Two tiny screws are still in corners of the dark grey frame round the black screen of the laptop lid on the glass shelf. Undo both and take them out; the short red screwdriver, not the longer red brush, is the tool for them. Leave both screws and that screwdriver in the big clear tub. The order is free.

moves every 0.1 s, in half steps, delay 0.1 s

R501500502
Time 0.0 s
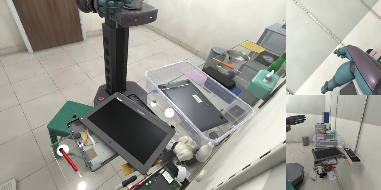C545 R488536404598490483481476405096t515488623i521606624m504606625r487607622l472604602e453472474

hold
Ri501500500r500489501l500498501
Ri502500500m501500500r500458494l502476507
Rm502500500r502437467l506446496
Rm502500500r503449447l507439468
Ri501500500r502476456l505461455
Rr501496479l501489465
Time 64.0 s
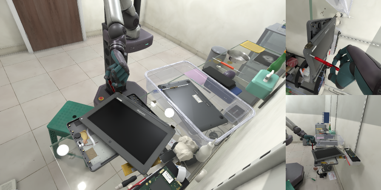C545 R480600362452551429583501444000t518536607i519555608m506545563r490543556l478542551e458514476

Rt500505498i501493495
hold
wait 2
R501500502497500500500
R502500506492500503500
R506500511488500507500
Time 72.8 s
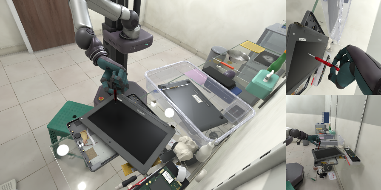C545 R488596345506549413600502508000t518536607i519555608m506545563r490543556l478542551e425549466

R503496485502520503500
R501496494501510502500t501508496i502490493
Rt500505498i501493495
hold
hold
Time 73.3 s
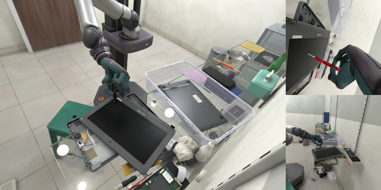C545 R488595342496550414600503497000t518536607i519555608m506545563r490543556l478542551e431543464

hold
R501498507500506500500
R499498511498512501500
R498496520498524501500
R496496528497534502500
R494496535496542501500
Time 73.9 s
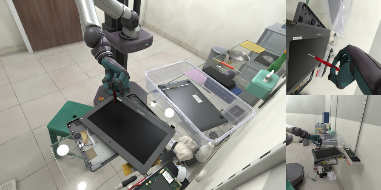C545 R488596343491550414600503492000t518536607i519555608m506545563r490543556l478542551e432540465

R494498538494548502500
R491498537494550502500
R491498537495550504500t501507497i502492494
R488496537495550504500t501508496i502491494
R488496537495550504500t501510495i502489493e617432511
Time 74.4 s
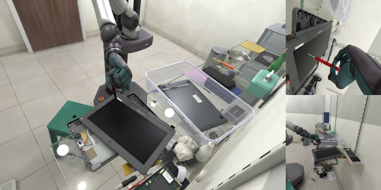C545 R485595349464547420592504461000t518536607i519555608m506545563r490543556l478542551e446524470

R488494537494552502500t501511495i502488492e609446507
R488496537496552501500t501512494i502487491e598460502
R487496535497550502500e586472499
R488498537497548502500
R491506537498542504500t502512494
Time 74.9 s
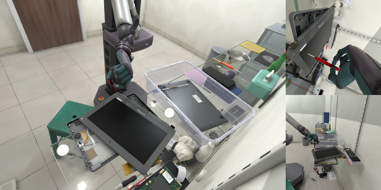C545 R482595357438544435573503432000t518536607i519555608m506545563r490543556l478542551e467513472

R493512541497534502500t502511495i503489492
R496516534t502512494i503487491
R499514528t501508496i502491493
R498508517500504500500t500505498i501494496
R500504510
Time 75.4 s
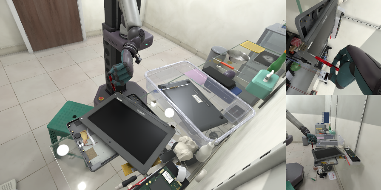C545 R480597364425542449557502418000t518536607i519555608m506545563r490543556l478542551e474512471

hold
hold
hold
R500502503
R498504504
R498508504
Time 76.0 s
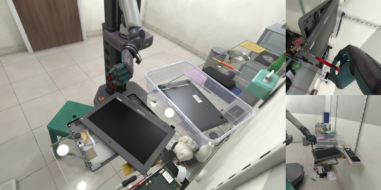C545 R480598365425543450556503417000t518536607i519555608m506545563r490543556l478542551e474511471

R498508507
hold
hold
hold
hold
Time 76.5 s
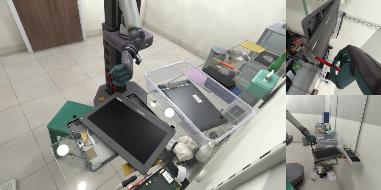C545 R480599366425543450556503417000t518536607i519555608m506545563r490543556l478542551e474512471

hold
R497500500
hold
R496500498
hold
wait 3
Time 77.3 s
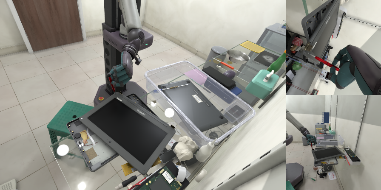C545 R480599365425543450556503417000t518536607i519555608m506545563r490543556l478542551e474512470

R500498500
R499500498
hold
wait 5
Re525494503
Re543490507
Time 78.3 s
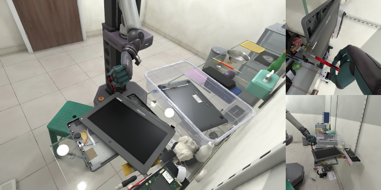C545 R479600365425543450556503417000t518536607i519555608m506545563r490543556l478542551e474512470

Re557488509
Re557488509
Re557490509
Re556492507
Re553494507
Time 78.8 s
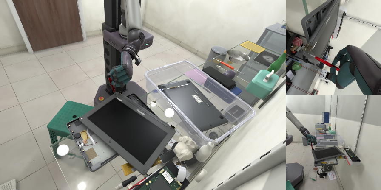C545 R479600365425543450556503417000t518536607i519555608m506545563r490543556l478542551e483510471

R502498503498500504500
R504498505496500505500
R505498506495490509500
R505498506492476509500
R506498505492464509500
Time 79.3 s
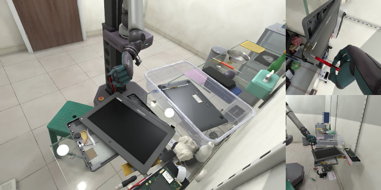C545 R480599365424540449557503418000t518536607i519555608m506545563r490543556l478542551e490510472

R506498505492458509500
R506500505493454508500
R504500505495454504500i502493495
R502500503498454501500t501505498
R501500502500454500500t501506497i502492494
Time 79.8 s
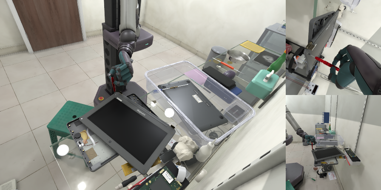C545 R482599365439533428577503436000t518536607i519555608m506545563r490543556l478542551e482509474

R501502502500454500500t501508496i501490493
R500502503500454500500t501510495i501489493
R500500503500452500500t501511494i502489492
R501500502500452500500t502512494i502488492
R501500502500452500500i500487491
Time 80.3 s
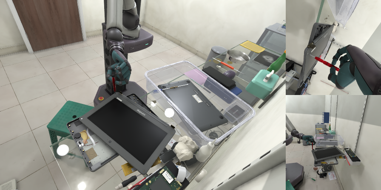C545 R483599364464533412593503463000t517536607i522555608m506545563r490543556l478542551e470510475

R501498502500454500500
R500500503500454500500i502488492
R500500503500454500500t502509496i502491494
R500500503501454502500t502507497i502493495e459526483
R500500503501454502500t501506497i500494496
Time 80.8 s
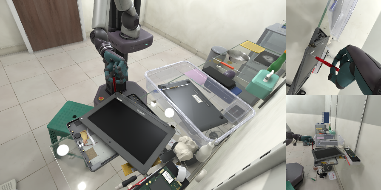C545 R485599364494532406600502494000t518536607i520555608m506545563r490543556l478542551e459514474

R501500502501454502500i498494496
R502500503500454500500
R502500503500454500500
R501500504500454500500
R500500503500454500500
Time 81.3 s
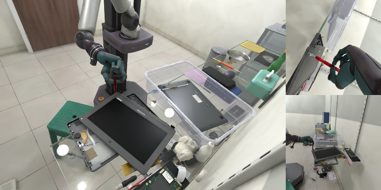C545 R486599364524533408597503526000t518535607i519555608m506545563r490543556l478542551e453520469

R500500503500454500500
R501500502500454500500
R501500502500454500500
R502500503500454500500
R502500503500454500500
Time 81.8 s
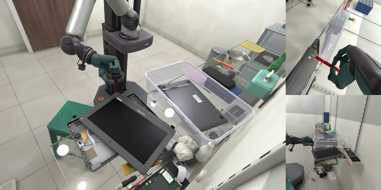C545 R487599365551532421583503555000t518535607i519555608m506545563r490543556l478542551e450528460

R501500504500454500500e489556453
R500500503500454500500t502508496i501493496
R500500503500456500500t502509495i501492495
R501500502500456500500t502511495i501490494
R502500503500456500500t502512494i502489493
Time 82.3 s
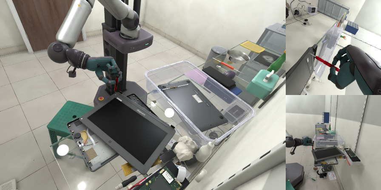C545 R488599366574533441562502579000t518536607i519555608m506545563r490543556l478542551e449539451

R502500503500454500500t502513493i502488493
R502500503500464500500i503488492
hold
hold
hold
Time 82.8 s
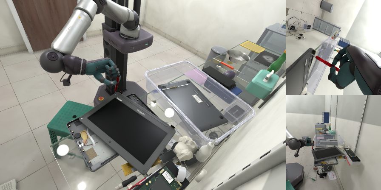C545 R489599367587533463538502592000t518536607i519555608m506545563r490543556l478542551e451551441

hold
R501498502
R501496502
R501488502
R501482502500502500500
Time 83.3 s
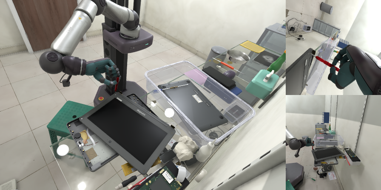C545 R489599367587533464537502593000t518536607i519555608m506545563r490543556l478542551e452551441

R500476497500508500500t502509496i502491495
R501478492501518502500t501505497i501494496
R503484485502530503500t501506497
R504490479504538502500e490458533
R503494475505544504500i501494497
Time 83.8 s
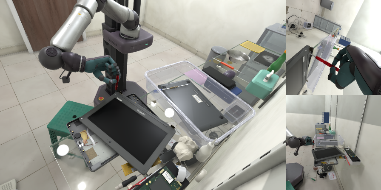C545 R489596365584534458544502590000t518536607i519555608m506545563r490543556l478542551e451547443

R504498472505548504500
R504498472505550506500t501508496i501493496
R505500471505550506500t502509496i502492495
R505498471504550505500t501510495i502491494
R505500471505550504500t501511494i502490493
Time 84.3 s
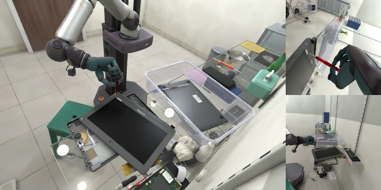C545 R489596358565538435570501571000t518536607i519555608m506545563r490543556l478542551e452537450

R505500471505550504500t502512493i502488492
R507500469506550505500t502513493
R507500469506550505500e522462528
R508498468506550505500
R507498467504550505500
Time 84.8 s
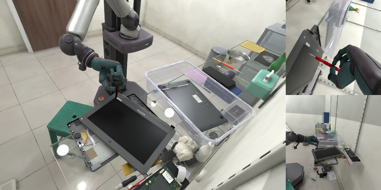C545 R489596351538543418590501543000t519536607i519555608m506545563r490543556l478542551e456529456

R507498467504550505500
R508498468504548505500
R507500469505546504500
R504498476504538505500
R503500485502528503500
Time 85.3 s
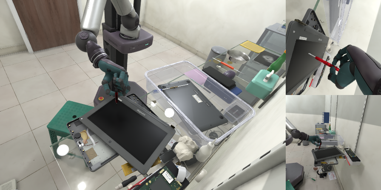C545 R490597343508547412599503510000t519536607i519555608m506545563r490543556l478542551e462523459

R502498493t501511494i501489494
Rt501507496i501493496
R500498500500502500500t501506497
hold
Ri499494496
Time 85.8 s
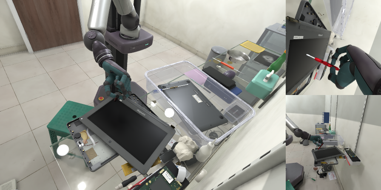C545 R490597341496548412600504498000t518536607i521555608m506545563r490543556l478542551e464522460

R500498503
hold
hold
R499498508
R498498517498500501500
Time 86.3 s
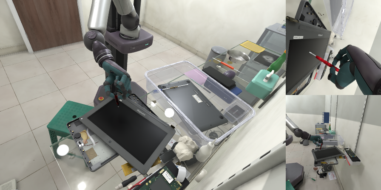C545 R490597341496548412600504498000t518536607i519555608m506545563r490543556l478542551e464522460

R495498529497500502500
R493500543
R489500554495500504500e485480537
R489502561495498504500
R486502564494498505500
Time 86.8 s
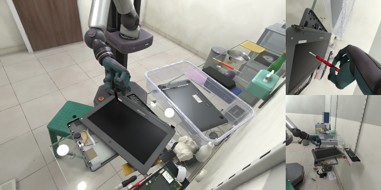C545 R489597346496547412600505498000t518536607i519555608m506545563r490543556l478542551e463519464

R489502564
R489502561495500504500
R491502557494498502500
R491502545
R493502533
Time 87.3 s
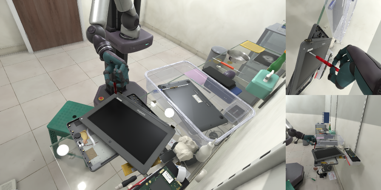C545 R486598358495543410600508498000t518536607i519555608m506545563r490543556l478542551e462515472

R496500518498500501500
hold
hold
R500498503
hold
hold
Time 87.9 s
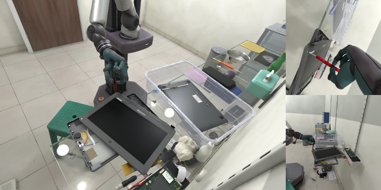C545 R485598362495542409600508498000t518536607i519555608m506545563r490543556l478542551e462513474

R498502501
R498504501
R497506500
R497506500
hold
Rt501507496i501495497
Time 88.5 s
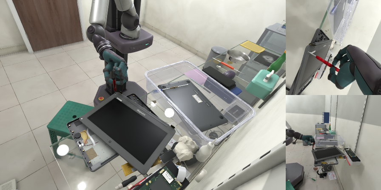C545 R485599362495542409600508498000t518536607i519555608m506545563r490543556l478542551e461514474

hold
hold
hold
R503500500
hold
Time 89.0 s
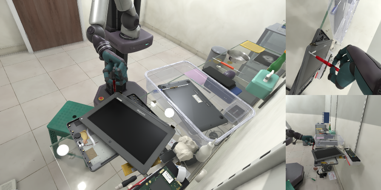C545 R485599362495542409600508498000t518536607i519555608m506545563r490543556l478542551e461514474

hold
hold
hold
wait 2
R503498500
hold
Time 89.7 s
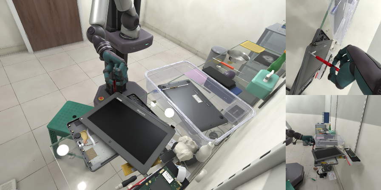C545 R485599362495542409600508498000t518536607i519555608m506545563r490543556l478542551e461514473

hold
hold
R501500502
hold
hold
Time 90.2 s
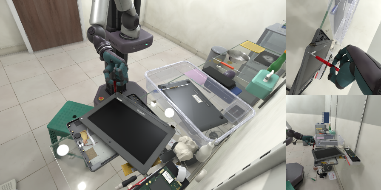C545 R485599362495542409600508498000t519536607i519555608m506545563r490543556l478542551e461514473

hold
R500500500
hold
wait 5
R501496507493500501500
R501494512488500501500
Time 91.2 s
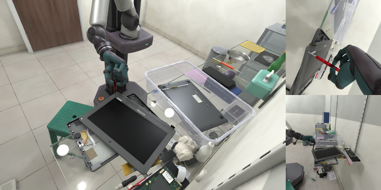C545 R485600361495542409600508498000t518536607i519555608m506545563r490543556l478542551e461514473

R501494514483500501500
R499494516483500501500
R499498511487500500500
R499500508e487504503
hold
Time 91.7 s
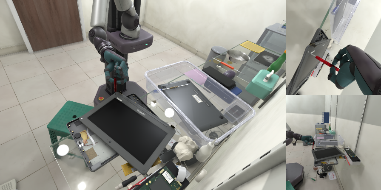C545 R485599364495533406600508498000t519536607i519555608m506545563r490543556l478542551e460514474

hold
hold
R501500502
hold
hold
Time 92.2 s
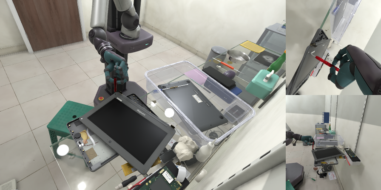C545 R485599364495532405600508498000t518536607i519555608m506545563r490543556l478542551e458515474

hold
R501500502
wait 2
R502500503
Rt500508496i501493496
R502498503t500509495i501492495
R502498503t501510494i502491494
R501498504t500506497i501494497
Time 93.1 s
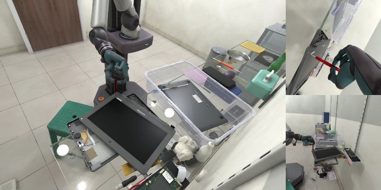C545 R486599364495532406600508498000t518536607i519556608m506545563r490543556l478542551e459515474

hold
R498498504
hold
R497498502
hold
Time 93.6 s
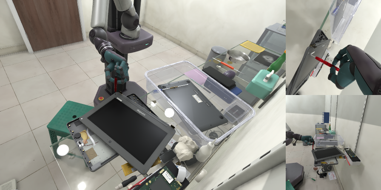C545 R486599364495532406600508498000t518536607i519556608m506545563r490543556l478542551e459514475

hold
R500500503
hold
hold
hold
hold
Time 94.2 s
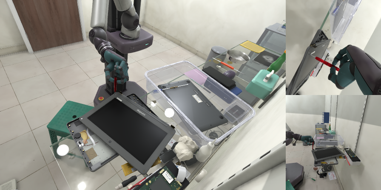C545 R485599364495532405600508498000t518536607i519556608m506545563r490543556l478542551e459514475

hold
R498498501
hold
R497498500
hold
R499498498
R499498498
hold
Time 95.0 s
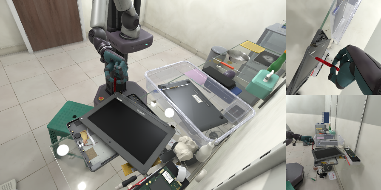C545 R485599364495532405600508498000t518536607i519556608m506545563r490543556l478542551e459514475

R500500500
R502500499
hold
R503498500
hold
hold
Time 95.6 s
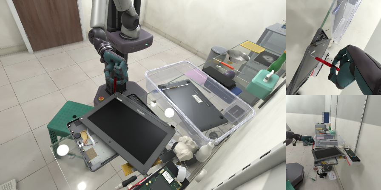C545 R485599364495532405600508498000t518536607i519556608m506545563r490543556l478542551e458515474

hold
R501498502
hold
R502498503
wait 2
R502498503
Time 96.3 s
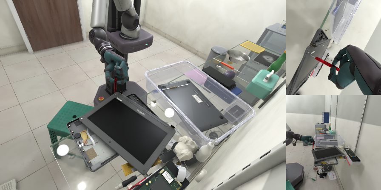C545 R486599364495532405600508498000t518536607i519556608m506545563r490543556l478542551e459515474

R501498504
hold
R499500506
hold
R498500504
hold
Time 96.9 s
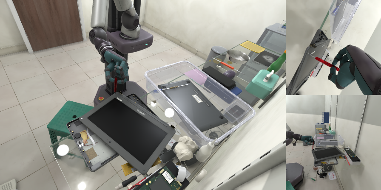C545 R486599364495532405600508498000t518536607i519556608m506545563r490543556l478542551e459514475

hold
R500498503
hold
hold
R498498501
hold
hold
R497498500t501505498i501493496
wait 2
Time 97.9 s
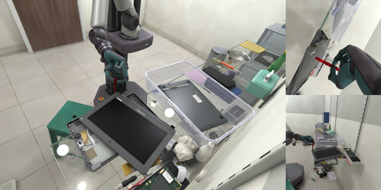C545 R485599364495532405600508498000t518536607i519556608m506545563r490543556l478542551e459514475

R500500500
R500500500
R502498499
R502498499
hold
hold
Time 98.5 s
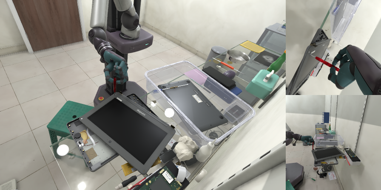C545 R485599364495532405600508498000t518536607i519555608m506545563r490543556l478542551e459515474

hold
R501498502
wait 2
R501496502
R500494500
R500492497510500500500
R499490493520500500500
R498492494520500500500
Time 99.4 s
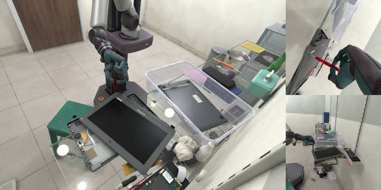C545 R485598363495533406600508498000t518536607i519555608m506545563r490543556l478542551e459514474

hold
hold
R500498500
hold
hold
